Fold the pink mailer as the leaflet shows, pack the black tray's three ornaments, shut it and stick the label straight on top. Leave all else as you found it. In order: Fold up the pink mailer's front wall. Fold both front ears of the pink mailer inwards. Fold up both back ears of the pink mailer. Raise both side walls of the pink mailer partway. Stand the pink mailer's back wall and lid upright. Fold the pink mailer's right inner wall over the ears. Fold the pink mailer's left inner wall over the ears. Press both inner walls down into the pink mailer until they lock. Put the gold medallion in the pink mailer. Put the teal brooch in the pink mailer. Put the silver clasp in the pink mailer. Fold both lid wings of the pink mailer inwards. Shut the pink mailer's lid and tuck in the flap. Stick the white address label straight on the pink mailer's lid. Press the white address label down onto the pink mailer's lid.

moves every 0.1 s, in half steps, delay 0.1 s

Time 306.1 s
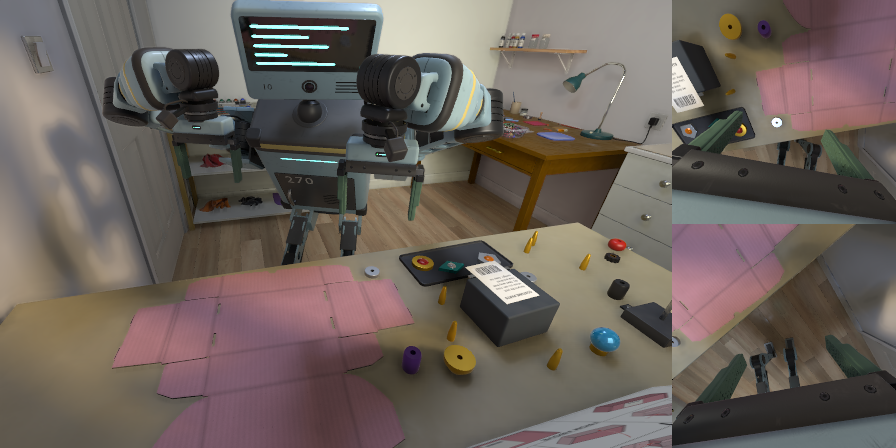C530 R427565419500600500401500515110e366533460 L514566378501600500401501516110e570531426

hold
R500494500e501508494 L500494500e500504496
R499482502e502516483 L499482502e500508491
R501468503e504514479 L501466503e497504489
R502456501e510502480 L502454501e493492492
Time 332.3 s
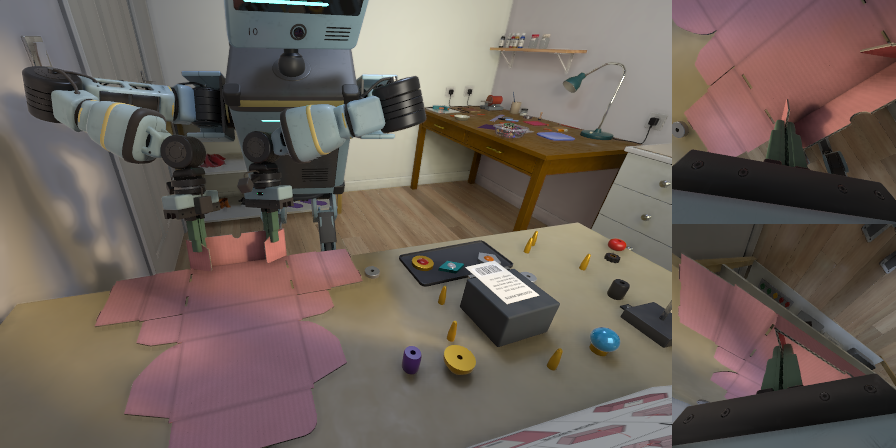C530 R419602402509595470551522583002e343526436 L459603413508595470413521545002e527526425

R479496480507570479500 L526498493496432521500
R479496484506568480510e487510511 L527498496496432521510
R480498487505562482506e484504514 L525500500494438520506
R480500490504554484509e486506513 L522500500494446515510
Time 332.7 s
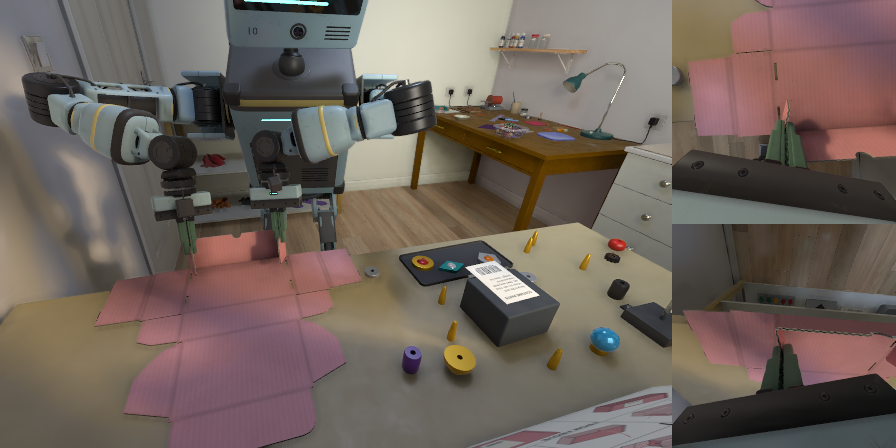C530 R414601398508595470590506544011e339529439 L465602412508595470401506491006e534528425

R485500494502540488500e490508511 L515500501496460512500
R491498495502526492513 L509498500498474508509
R496496500502514496500 L505496503500486504500
R496488503501508498514 L503488504501492503514
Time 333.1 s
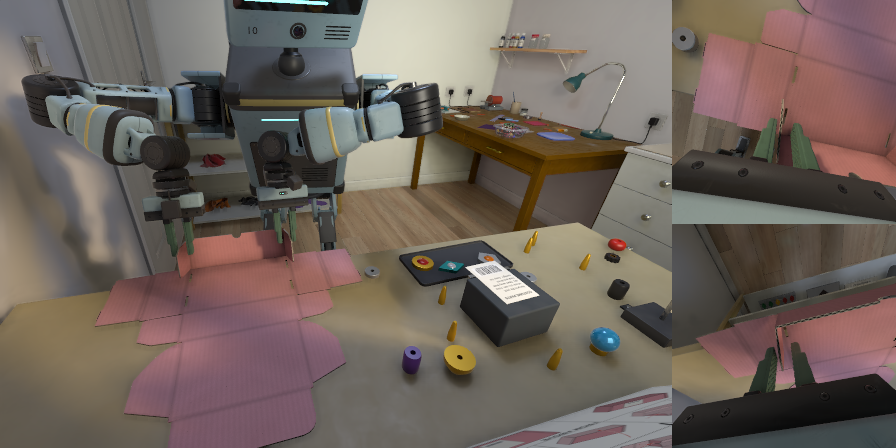C530 R412601397508595471597499524021e338530441 L467602412508595470405499470021e537528425

R495460502501504498500 L504460505501496503500
R490438493505502498506 L512438499503498504505
R486456450512500499500 L537454463511500506500
R485488402519496503500e539484459 L563488422519504507500
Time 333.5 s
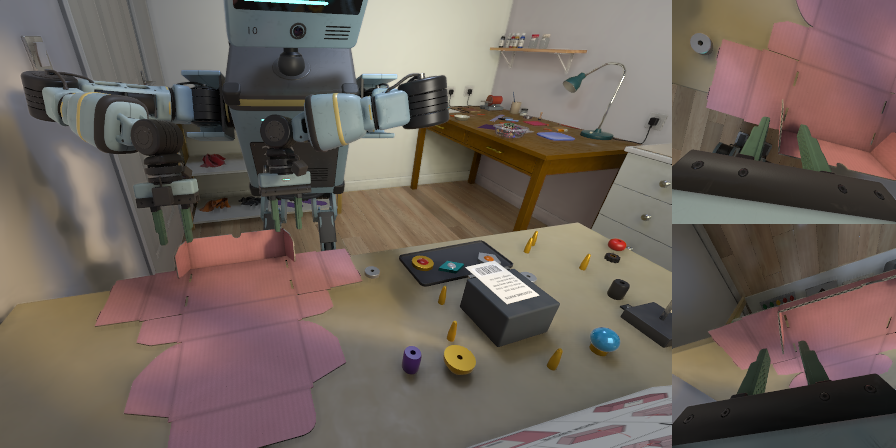C530 R410592396509596473598497521040e336527443 L469593412507596472405497468040e540525426

R489520382523494503500e559494438 L571520402520506510500
R492538385521494502500e565508435 L565538405520506510500
R493556401520494501500 L552552417518506509500
R497566410520496501500 L547564423515506510500
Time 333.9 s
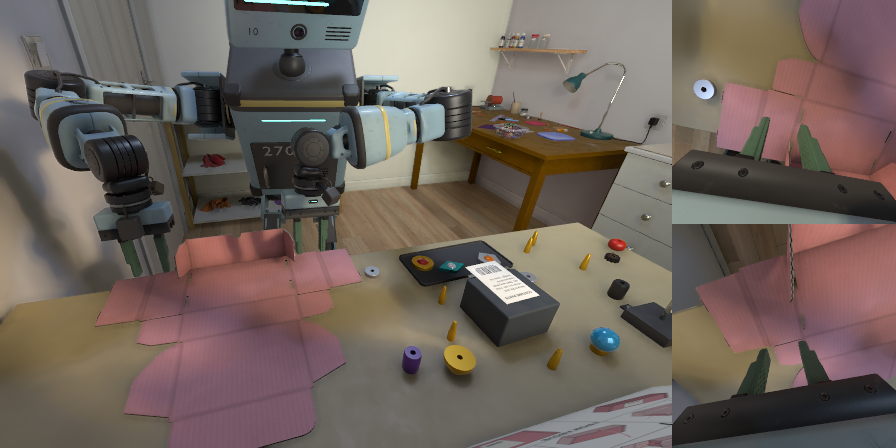C530 R408597371508599489597495525040e347527432 L484598392499599487405495471040e554531429

R499570425515496501500 L539568434513504509500
R501564442511496501500 L531564449511504506500
R498552465506498501500 L516550470507502504500
R498540486 L506536488
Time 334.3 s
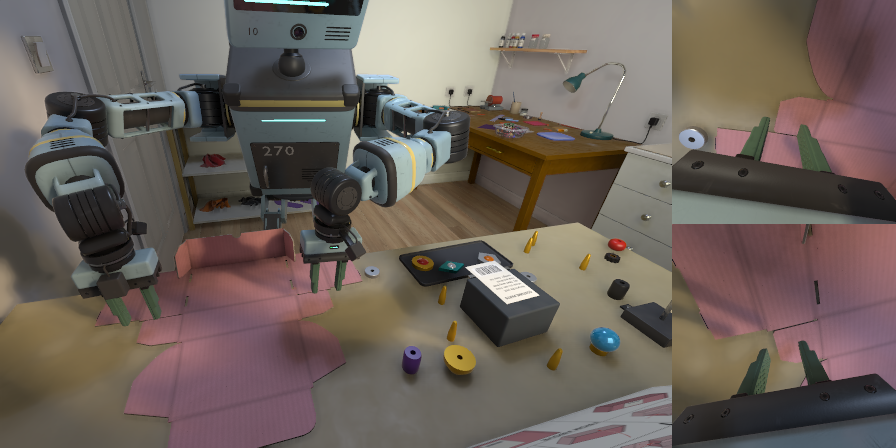C530 R408611357508600501596492527040e363536420 L492612379493600498404493473040e555542429

R498530495500500500500 L502526496e495508497
R500524500 L500522500
R500516500 L500514500
R500512500 L500512500
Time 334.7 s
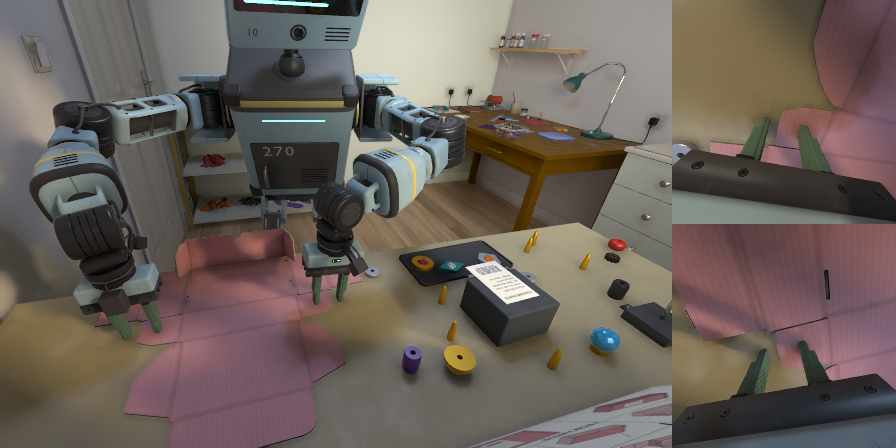C530 R408616355508600502596492527041e366540418 L492617379493600498404492473040e554545428

hold
hold
R507510504 L491510500
R514508507 L483508498
R520506510 L477508497
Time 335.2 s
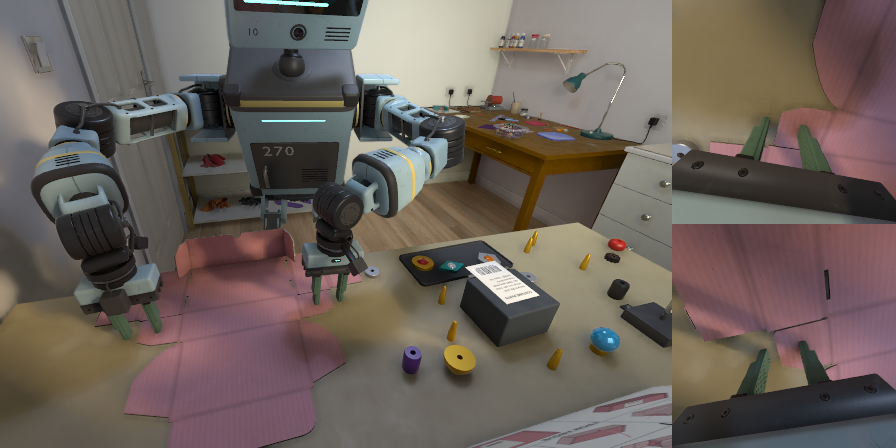C530 R409616356506600501596493527042e366540418 L492617378494600498404494473041e552545428

R521502511 L474504498
R516490508504500493500 L478490500497500510500
R508476502505500487500 L487476500496500516500
R510464503504500479500 L489464499493500521500
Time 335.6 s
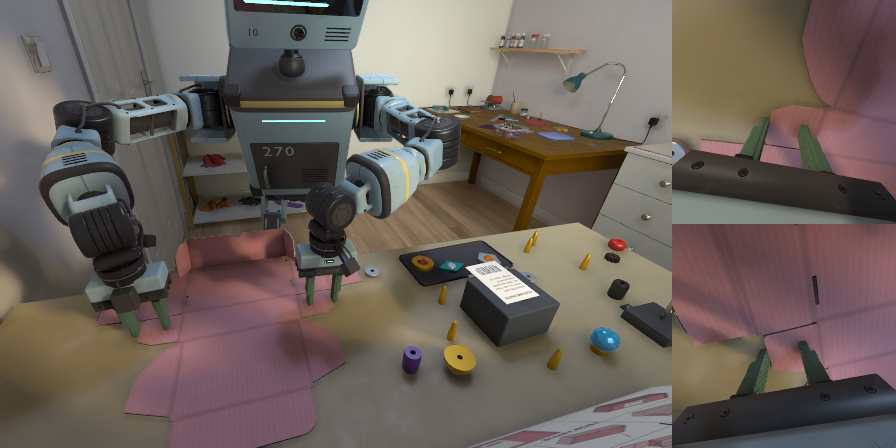C530 R411615357509600503596491527042e366540419 L489616378491600497404491473041e553545428

R515462506507500474500 L485460499493500526500
R523456508509498469500 L478454495492500532500
R532452508510498464500 L468450492490500536500
R545456512509500471500e493498505 L455454490491502529500
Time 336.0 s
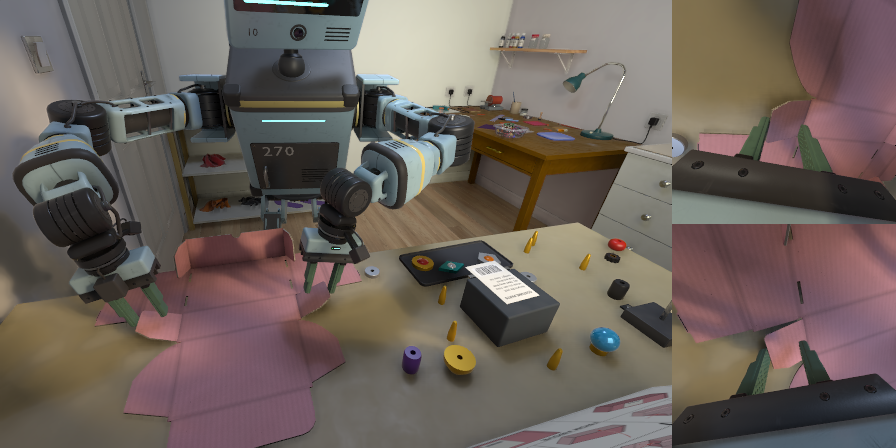C530 R413605358527596508592472526042e362540421 L487607377473596492408471473041e561545431

R553466514507500479500e503490499 L447462488494502520500
R561478516506498485500e508496497 L439476484497500514500
R563494517504500488500e509504496 L436490485498500512500
R565508518504500488500 L436506485498500512500
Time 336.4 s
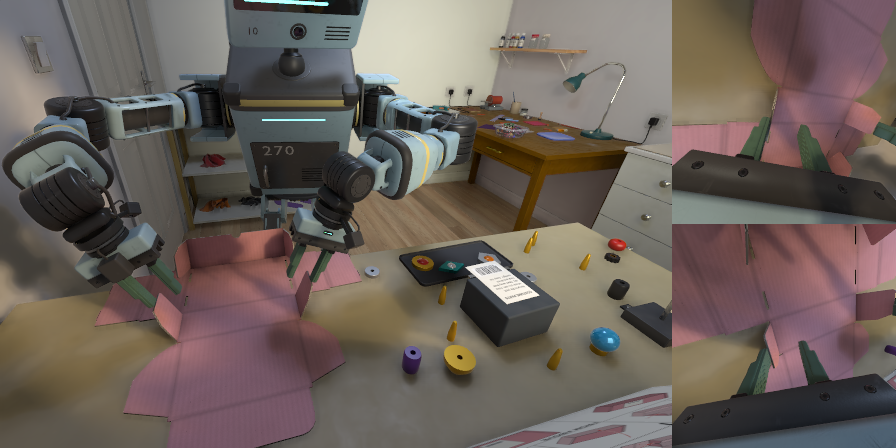C530 R424597361540591511587458525040e363538420 L476598374460591489412458475039e556544429

R561522516504500488500 L439520484497500510500
R553538514503500490500 L447538486498500508500
R544546511502500492500 L455546488498500508500
R528542508 L472540492498500508500
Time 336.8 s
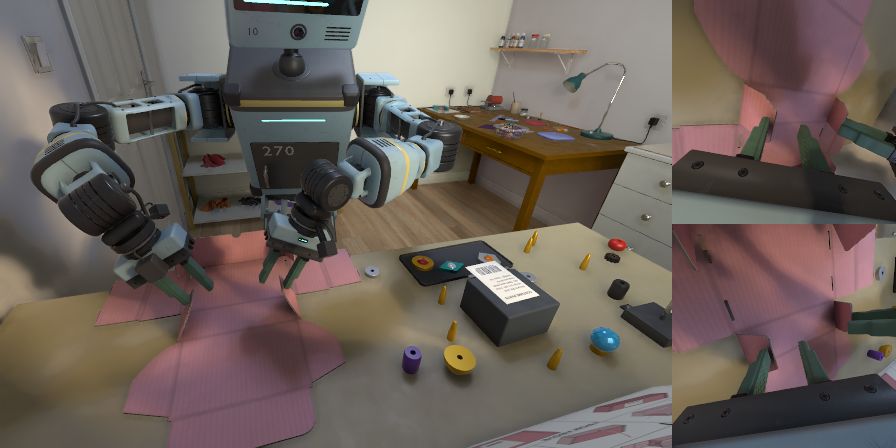C530 R435601364546588513585452524040e365541419 L465602371455588487415453476040e549548427

R513536505 L488536498
R504522502501500498500 L496524500
R500510500 L498508499
hold
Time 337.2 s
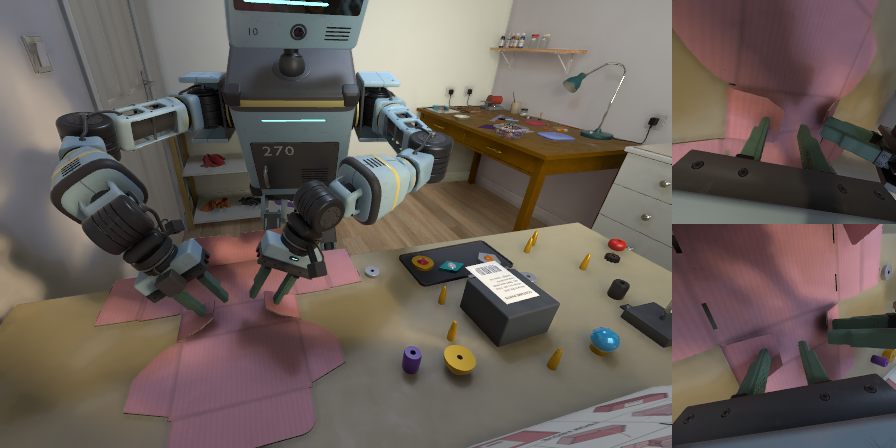C530 R439608365548586514583450524040e367545418 L461609370452586487417450477040e546553427

hold
hold
R498482499 L502482501
R494464499499500502500 L506464501501500498500
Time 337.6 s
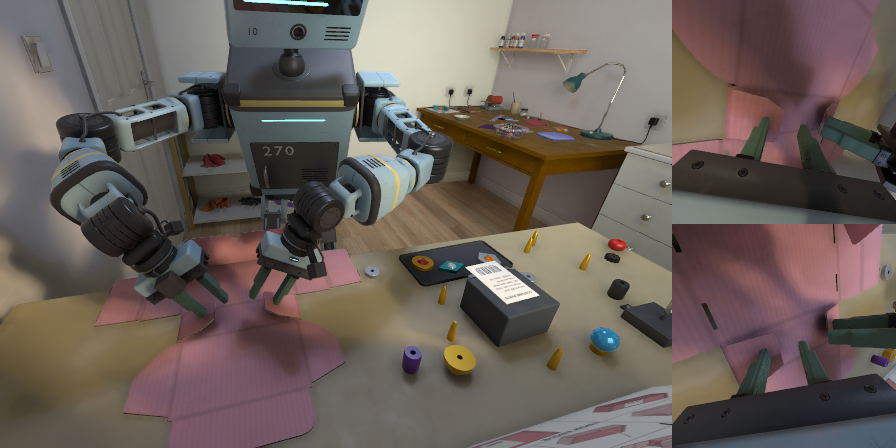C530 R439608365548587514583450523040e367545418 L461609370452587487417450476040e547553427

R482456495498500504500 L518458505500500496500
R468462492499500506500 L531464509501500494500
R459470488499500506500 L541470512501500494500e534472509
R455480488498500508500 L547478513502500492500e534472509
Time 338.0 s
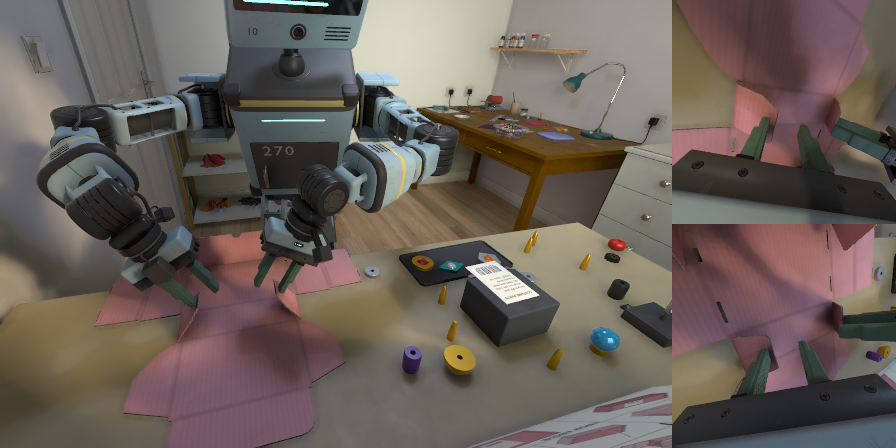C530 R434599364545588513585453524040e364540419 L466600372455588487415453476040e552547428

R451490486498500508500 L549490514504500493500
R447492488498500508500 L550494517504500493500
R445476498 L548476525501500494500
R437460512498500504511e461470523 L548460543500500496512
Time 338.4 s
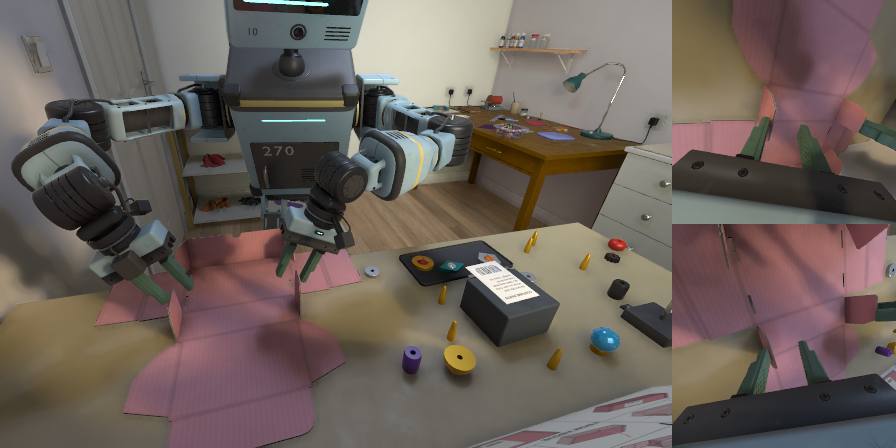C530 R425597361541591511587458524040e362538420 L476598375459590488413457475040e558544430

R422470541500500504500e434478545 L546470576502500496500
R408492565500500504515e415490564 L548492604503500495516e574482543
R400510574500500504500 L549510614503500495500e572488549
R401514573497498505509 L547516613503502495509e566496550
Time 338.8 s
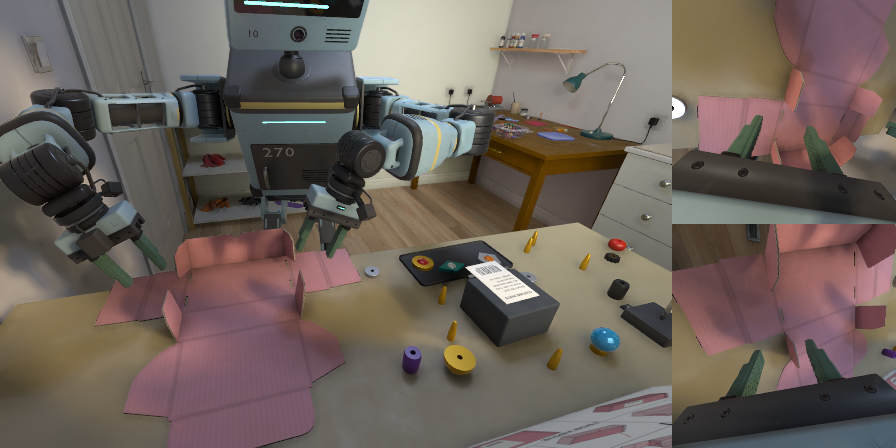C530 R408592369538592511589461525061e348535430 L486593390462592489412461475061e572540437

R401534573499498506500 L547536613503502495500e563508553
R409542567500500504505 L545546604503500495505
R422554559500500504500 L537556589503500495500
R439562547 L528560571
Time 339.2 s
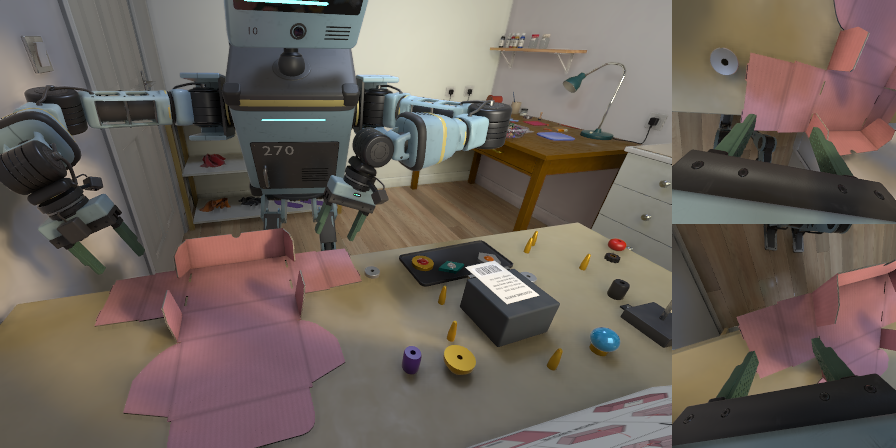C530 R384599386534594509590465526075e330538451 L497600417466593490410465474075e588542451

R465550524 L516552538
R487538507 L507540513
R499524497 L502524501
R501512498 L501510498501500498500
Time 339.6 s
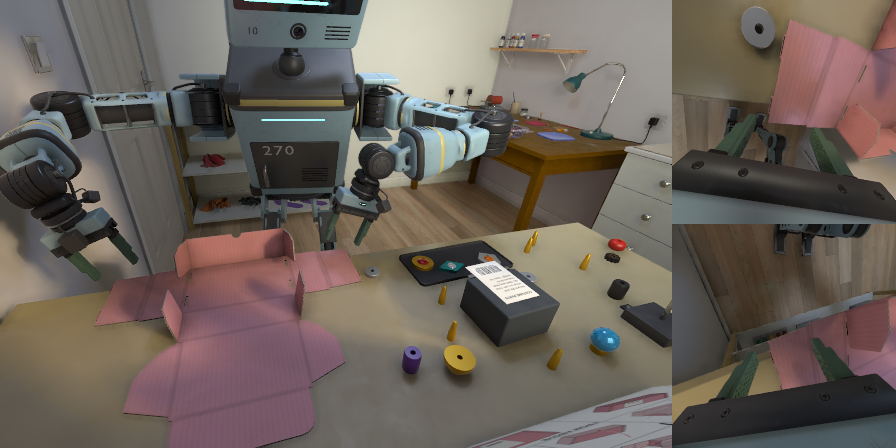C530 R378609391533594509590465526075e328540454 L500610424467594490410465475075e590546454

hold
L498500499
hold
hold
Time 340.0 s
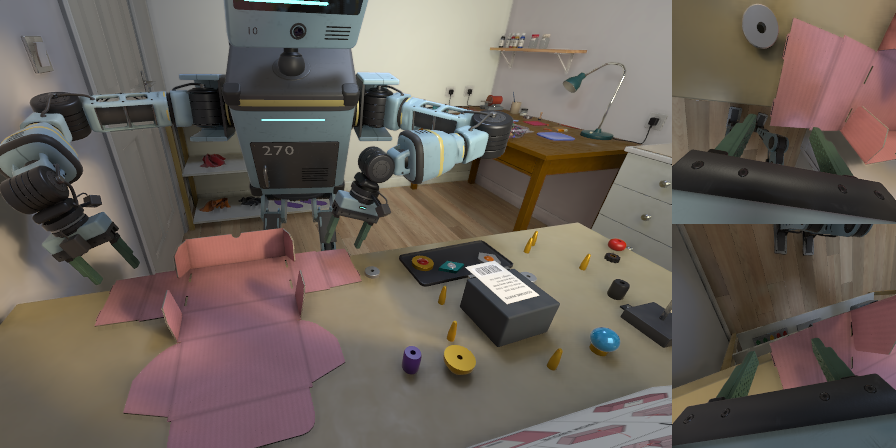C530 R378610391533594509590466526075e328541454 L500611424467594491409466475075e590547454

hold
hold
hold
L499500502
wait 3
R503520499 L497520501
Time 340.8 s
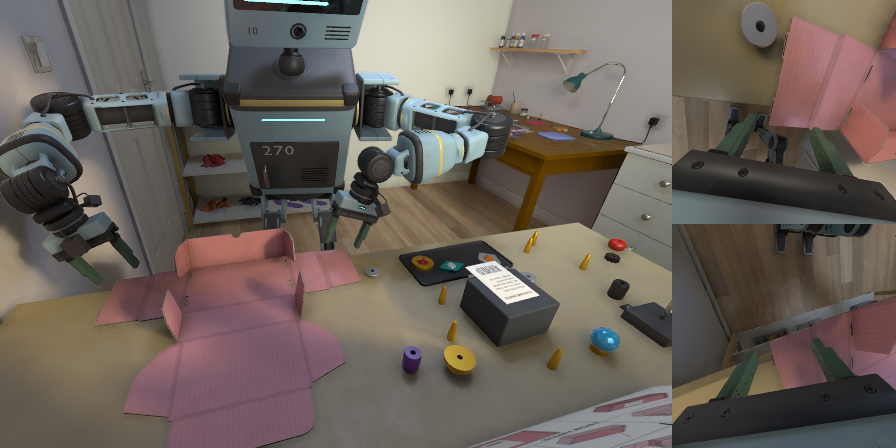C530 R378610390533594509590466526075e328541454 L500611424467594491409466475075e590547454

R506536501 L490538502e491518491
R516534504 L480536499e482516482
R526522507 L473522495e476510476
R528508508 L472508492
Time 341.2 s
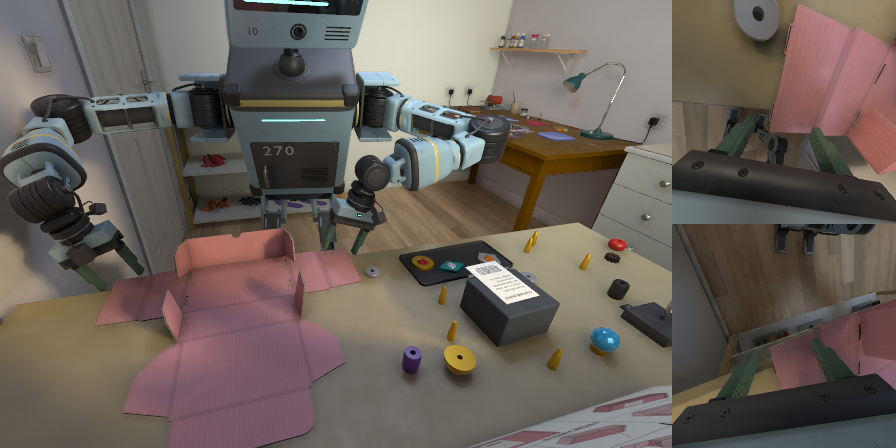C530 R380616391533594509590465526075e329542452 L497617424467594491409466475075e586550450

R523498508 L479498493
R514484503499500502500 L487486495
R508472502 L490474497500500500500
R513458505499500502500 L488456498501500498500
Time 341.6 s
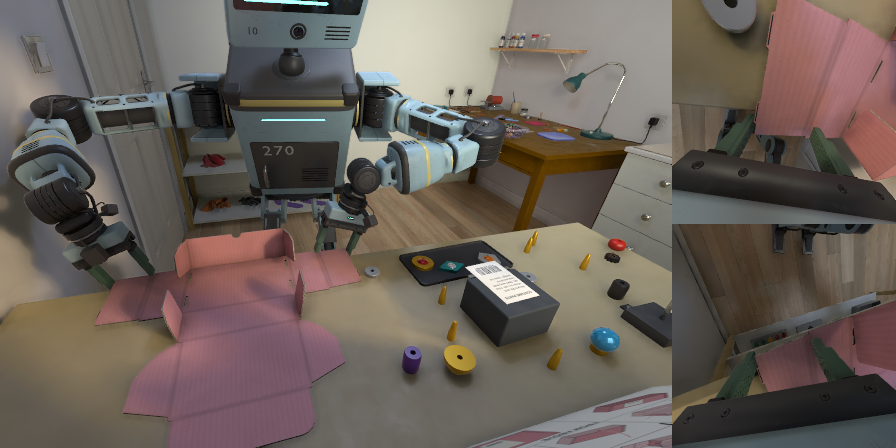C530 R384615392532594509591467525076e329541452 L493616423468594491409467474076e584549447

R518446505501500503500 L483442498
R524436506501498503500 L476434494501502498500
R529434509499498502500 L471434491500502496500e469458473
R536436510498498504500 L464436490500500496500e464456470
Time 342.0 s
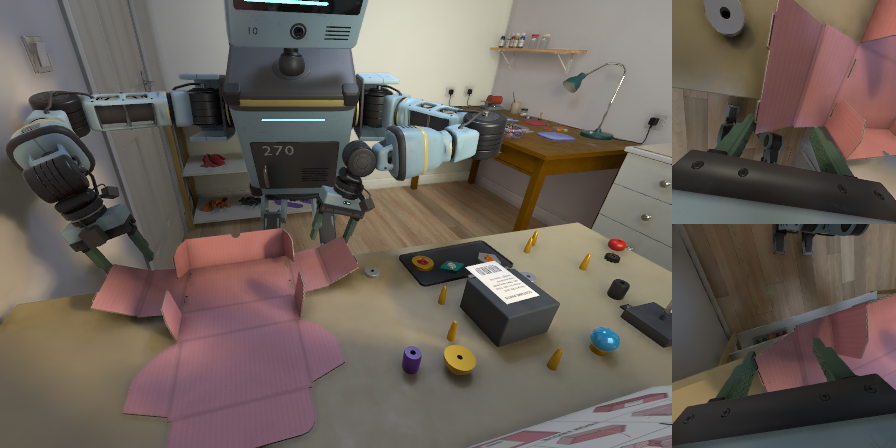C530 R387603393529595508592470526075e329538452 L490604422471595492408470474075e580541443

R542440511500500504500e509474487 L458438489502500496500e458458469
R547444513500500504500e513470484 L454444489
R552448513 L448448487501502498500
R557456516498500504500 L443456484500500496500
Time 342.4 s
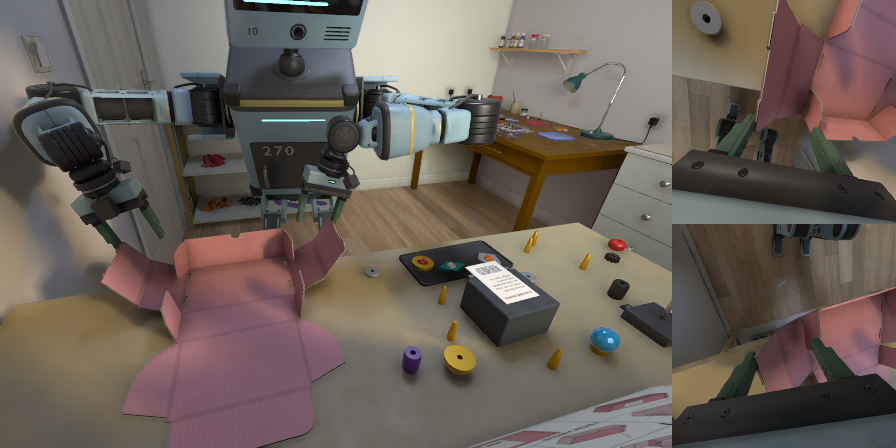C530 R396590396526596507593474526075e331533449 L481591420474596493407473474075e570533436

R559464517500500504500 L439462484500500496500
R563470517500500504500 L437468483502500496500
R566476516498500504500 L437476483502500496500
R568484517498500504500 L433484481500500496500
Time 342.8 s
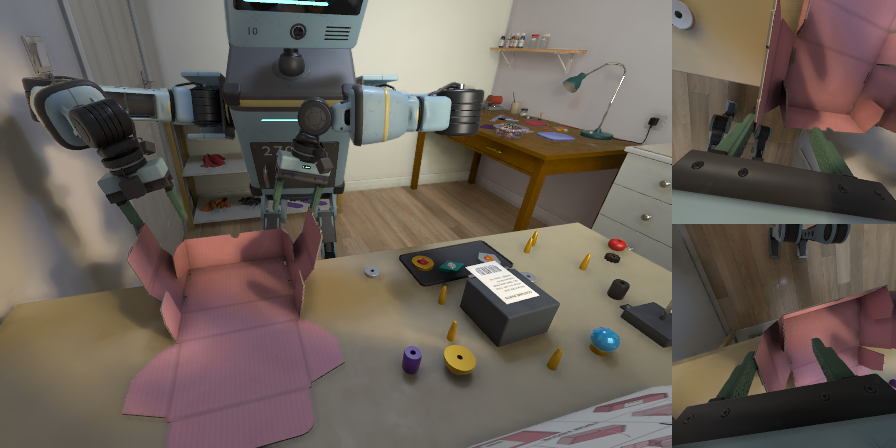C530 R408583399523597507594477526075e335529444 L470584416477597494407476473075e558529431

R565490518498500504500e536478465 L435490482500500496500
R553496514e530480473 L445496485501500498500
R539500511 L461500489
R521502507 L480502494
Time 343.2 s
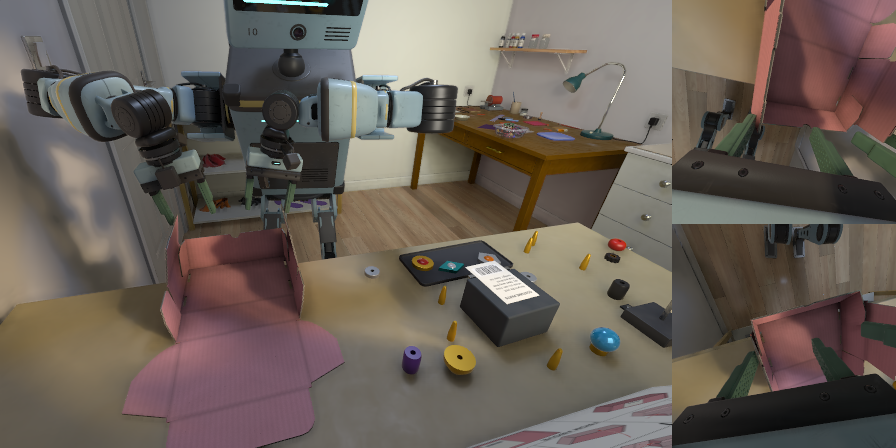C530 R421581403520598505594480527075e342525437 L456582412480598495406480473075e543528427

L494502499
hold
hold
R482498495 L518500505
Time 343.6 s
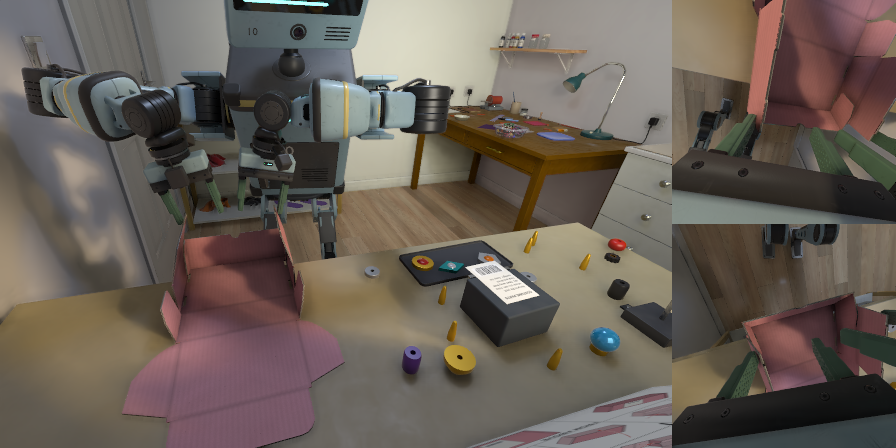C530 R424581403520598505594479527075e344525436 L453582412480598494406479473075e541528426

R463500490 L537500510e540492510
R441506483502500496500 L560506515498500504500
R427512480503500495500 L575512521497500505500
R421522479503500495500 L579522521499500506500
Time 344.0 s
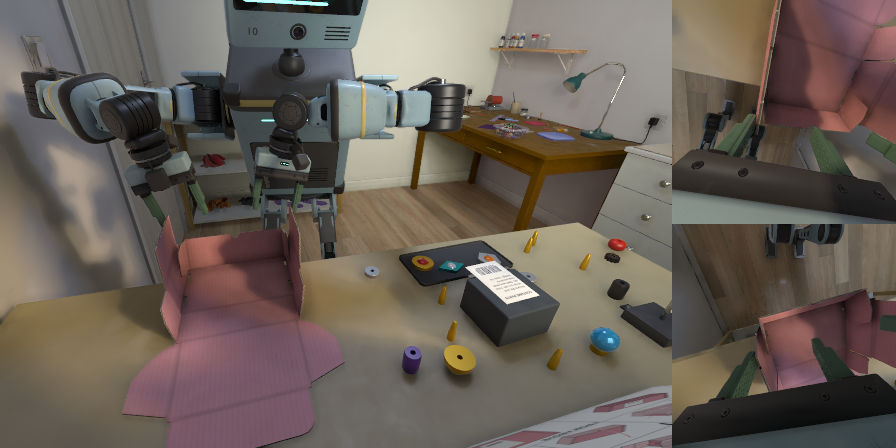C530 R412582400522597506594477526075e337528442 L465583415478597493406477474075e554528430

R421532479502500496500 L578530520500500504500
R427536480500500496500 L571536519500500504500
R437536483500500496500 L563536517500500504500
R451528486502500496500e487508520 L549528514498500504500e551514531
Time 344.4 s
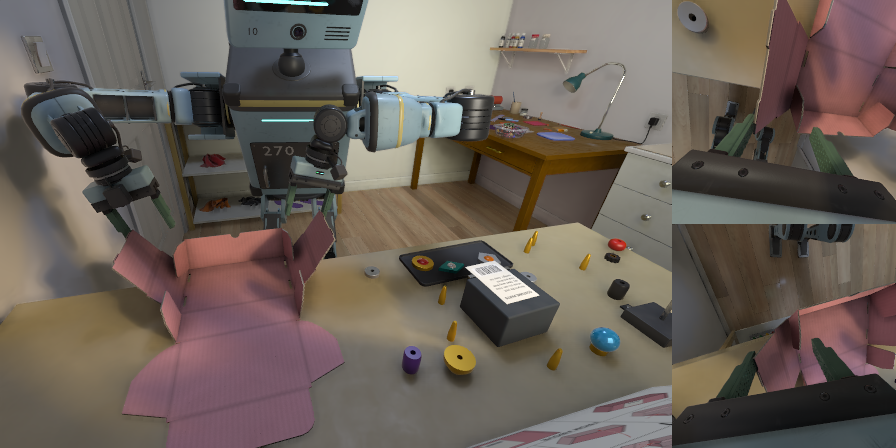C530 R396589396526596507593473526075e331534450 L481590419474596493407473474075e571535437

R466516491 L534516509499500502500
R480490494 L520486506
R493466496500498500500 L512460499503496499505
R508440493496484500500 L504442479510478498500
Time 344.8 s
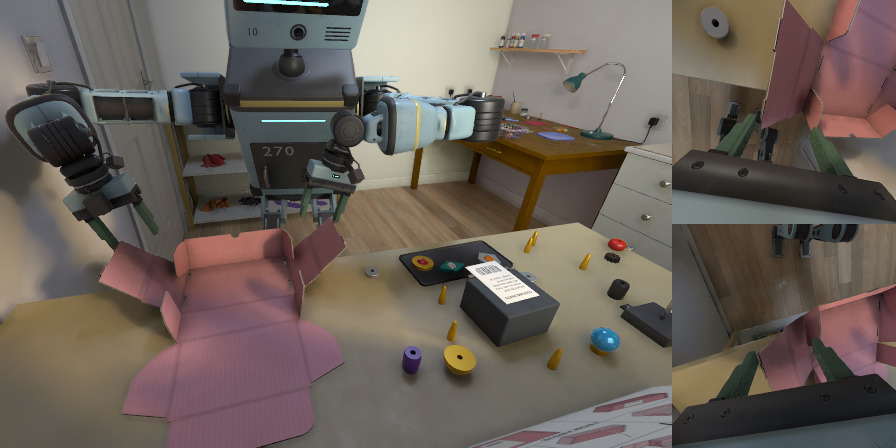C530 R391589394527596508592472526075e330534451 L486590421473596492408472473075e576535441

R526434489491468500500 L500440457518456496507
R555456481485448499500 L491464435527436491500e453470473
R577488477480430499500 L486494418532420490508e439476466
R587506475479422498500 L483510412532414487500
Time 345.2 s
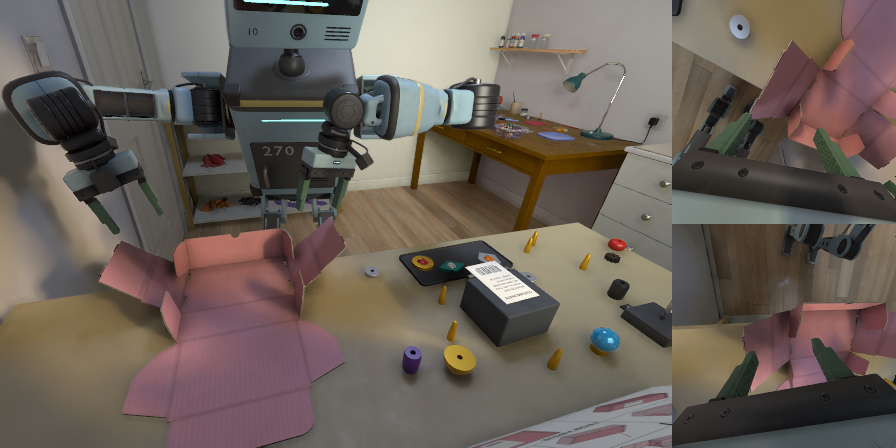C530 R402578391525597507575476562075e336529443 L485580407480598500430486430095e568527436

R589512481480420499500 L480512413528414485507
R587518493479420501500e553498446 L476516416524414483500
R585526501480420499500e552498453 L475520417522414480508
R582530507480422499500 L475530422520418479500
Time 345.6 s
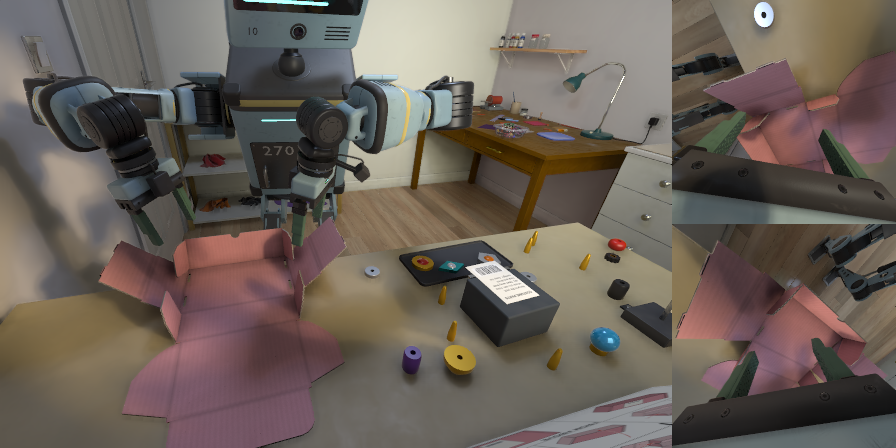C530 R419581388521598506532487594075e345529434 L481583391489599509479506402109e554526430

R579534509483426498500 L478540430515426481500
R568554508487436500500 L486558454509450487500
R554576505488450501500 L493574478504478493500
R531588505494470499500e523532482 L499584493
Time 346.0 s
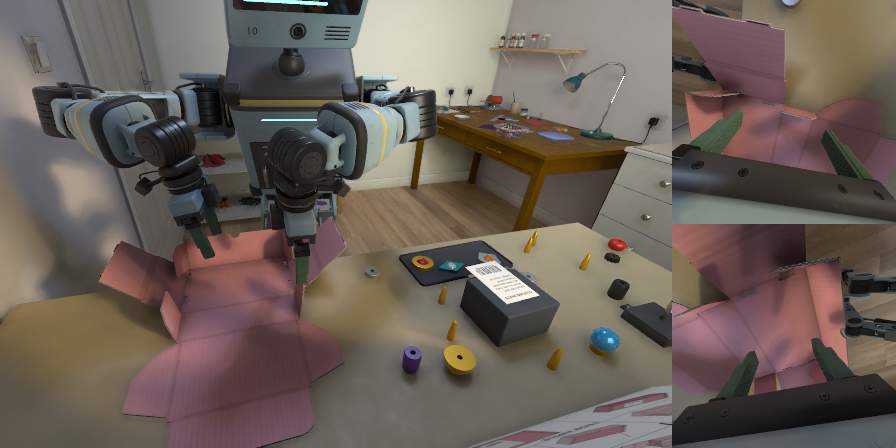C530 R436594390518598505477499597075e358534423 L477595378496599516527516405110e533533424

R510584503e508532493 L498582499
R498564499 L500566500
R498542499 L500546500
R500522500 L500526500
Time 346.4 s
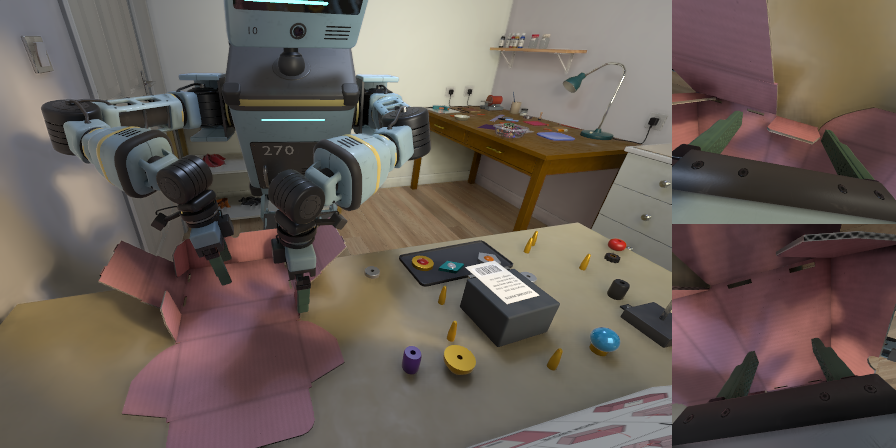C530 R437608390518598506472500596075e359539422 L477609378496599515527516405110e532540424

R500510500 L500510500
L500504500
hold
hold
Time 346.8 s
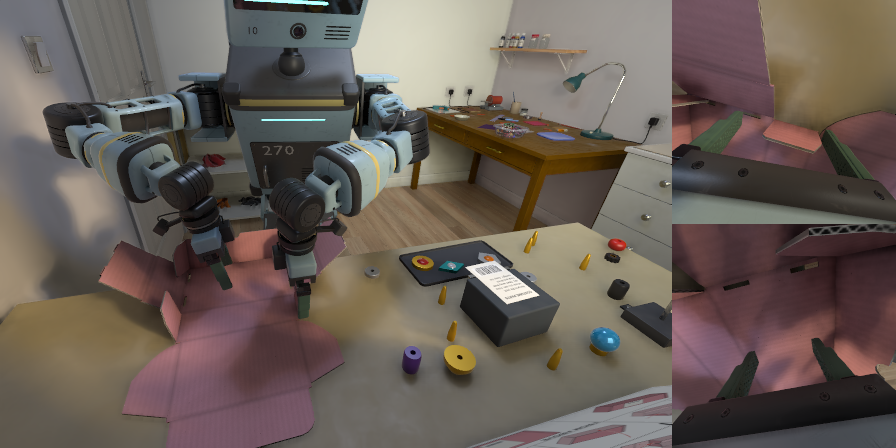C530 R437610390518598505473500596075e360541422 L477611378496599515527516405110e532542424

hold
R498514499
R498528499
R498532499
R501528498
